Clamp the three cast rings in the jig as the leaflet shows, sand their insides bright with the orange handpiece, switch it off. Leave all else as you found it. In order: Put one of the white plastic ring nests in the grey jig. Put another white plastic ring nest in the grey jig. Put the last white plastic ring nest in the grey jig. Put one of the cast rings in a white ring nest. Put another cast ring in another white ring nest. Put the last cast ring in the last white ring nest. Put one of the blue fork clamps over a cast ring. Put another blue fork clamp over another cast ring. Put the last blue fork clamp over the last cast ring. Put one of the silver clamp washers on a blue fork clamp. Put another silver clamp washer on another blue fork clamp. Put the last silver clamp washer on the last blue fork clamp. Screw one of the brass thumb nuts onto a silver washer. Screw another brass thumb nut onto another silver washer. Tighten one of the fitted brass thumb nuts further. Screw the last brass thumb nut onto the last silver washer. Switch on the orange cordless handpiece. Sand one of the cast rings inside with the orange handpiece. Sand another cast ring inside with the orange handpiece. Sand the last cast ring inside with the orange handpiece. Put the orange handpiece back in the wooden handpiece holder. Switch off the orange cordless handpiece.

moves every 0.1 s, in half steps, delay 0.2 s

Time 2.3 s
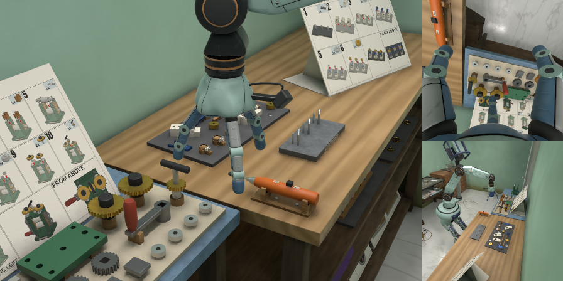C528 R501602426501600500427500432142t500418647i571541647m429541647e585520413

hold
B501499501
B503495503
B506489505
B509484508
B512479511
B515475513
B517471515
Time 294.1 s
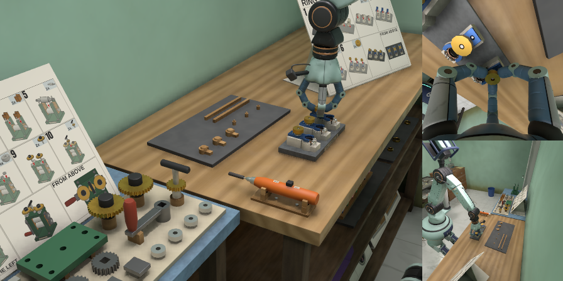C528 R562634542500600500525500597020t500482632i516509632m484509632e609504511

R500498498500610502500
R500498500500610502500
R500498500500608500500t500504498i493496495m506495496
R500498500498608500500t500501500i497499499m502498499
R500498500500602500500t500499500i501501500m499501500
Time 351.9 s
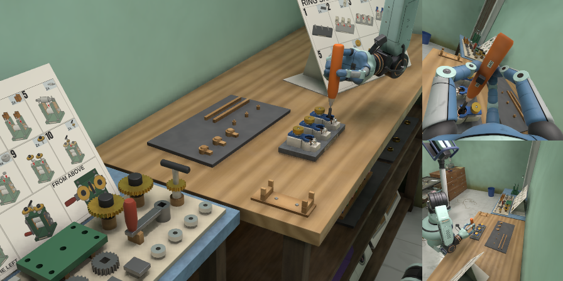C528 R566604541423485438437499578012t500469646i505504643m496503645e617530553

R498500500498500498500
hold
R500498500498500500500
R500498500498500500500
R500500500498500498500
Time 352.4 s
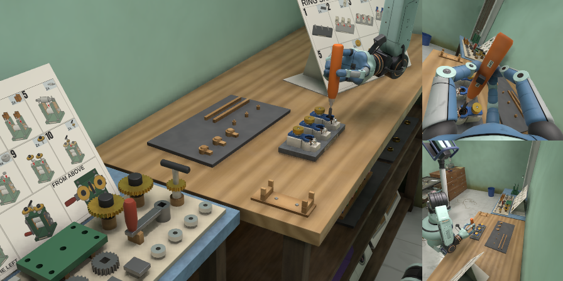C528 R566604541423485438437501578012t500469646i505504643m496503645e617530553

R500500498498500498500
R500500498498500498500
R498500500
R498500500498500498500
hold
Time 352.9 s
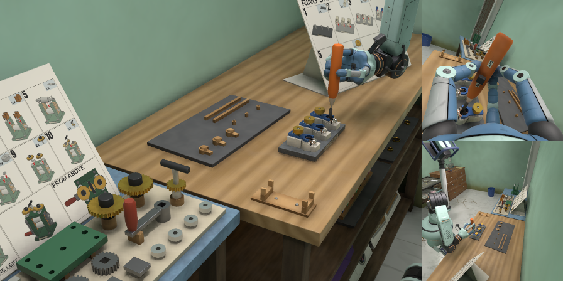C528 R566604541423485438437503578012t500469646i505503643m496503645e617530553

R500500498498500498500
hold
R500498500498500498500
hold
R500500500498500498500
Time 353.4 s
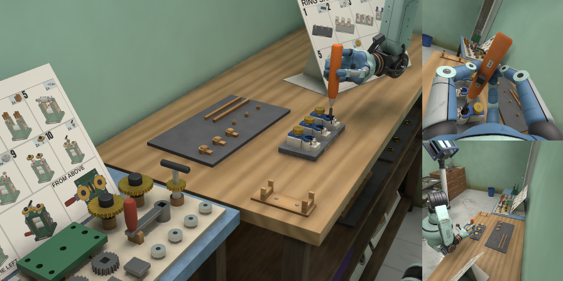C528 R566604541423486438437504578012t500469646i505503643m496503645e617530553

hold
R500500498498500498500
hold
R498498498498500496500
R498498500
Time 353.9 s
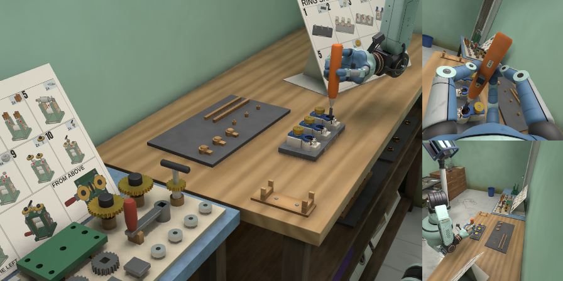C528 R566604541423487438437506578012t500469646i505503643m496503645e617530552

R500500500498498498500
R500500500498498498500
R500500498500500496500
hold
R500500500498500496500
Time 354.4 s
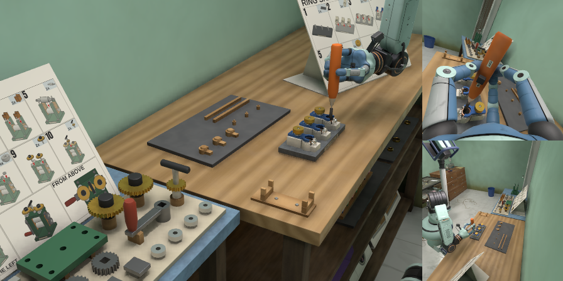C528 R566604541423488438437508577012t500469646i506503643m496503644e617529552

R500500500498500496500
hold
R500498498500500498500
R498498500500500496500
R500500500500500496500
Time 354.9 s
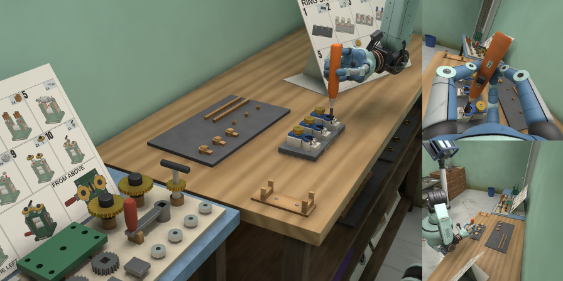C528 R566604541422490438437510577012t500470646i506503643m497504644e617528551

R500500500500500496500
R500498498500500496500
R500498498500500496500
R500500498500500496500
R500500500500500496500
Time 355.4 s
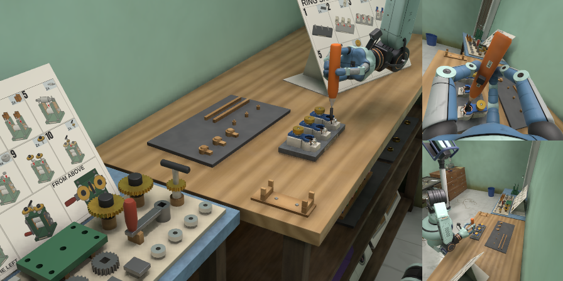C528 R566604541422494438437511577012t500470646i506503643m497504644e618526550

R500498500500500496500
hold
R500500498500500498500
hold
hold
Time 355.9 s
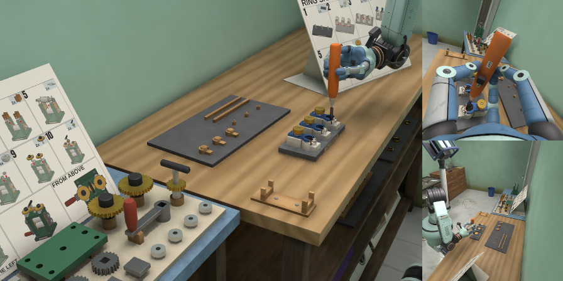C528 R566604541422496438438512577012t500470646i506503643m497504644e618525549

hold
hold
R500500500500500498500
R500500500500500496500
R500498498500498496500
